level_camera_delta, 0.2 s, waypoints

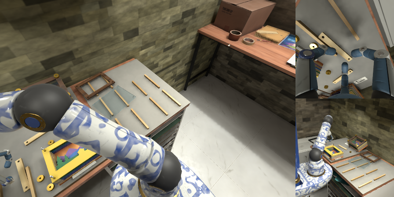R -524 584 127, -6 100 1, -86 -5 51, 40, tips 0 -32 135, 22 13 132, -22 13 132. Base. Camera 663, 0 77 64, 100 0 0

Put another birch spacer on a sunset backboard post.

R500500504501478499499t500504497i501501501m499501501 B500500500
